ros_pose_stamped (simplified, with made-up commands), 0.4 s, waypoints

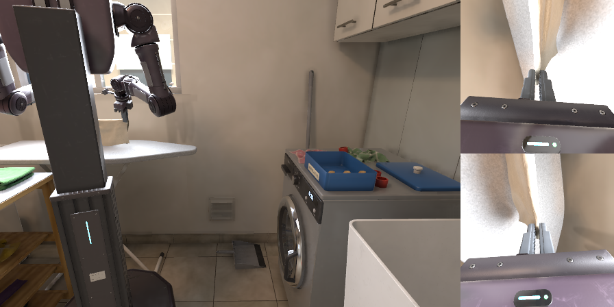R 480 -121 186, 42 0 -91, 83 -41 38, 7. L 590 110 187, 40 1 -92, -79 51 -34, 7. Base. Camera -958 -191 407, 89 -33 -30, -35 -94 0
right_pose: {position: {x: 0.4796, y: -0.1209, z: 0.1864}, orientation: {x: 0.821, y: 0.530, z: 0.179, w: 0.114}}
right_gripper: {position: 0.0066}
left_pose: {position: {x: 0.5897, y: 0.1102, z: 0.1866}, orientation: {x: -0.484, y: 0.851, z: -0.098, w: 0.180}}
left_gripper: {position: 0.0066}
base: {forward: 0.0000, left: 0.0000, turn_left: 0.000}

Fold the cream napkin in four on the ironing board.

right_pose: {position: {x: 0.4874, y: -0.1950, z: 0.1988}, orientation: {x: 0.825, y: 0.517, z: 0.167, w: 0.156}}
right_gripper: {position: 0.0056}
left_pose: {position: {x: 0.6022, y: 0.0309, z: 0.1995}, orientation: {x: -0.426, y: 0.871, z: -0.070, w: 0.234}}
left_gripper: {position: 0.0059}
base: {forward: -0.0001, left: -0.0002, turn_left: 0.000}
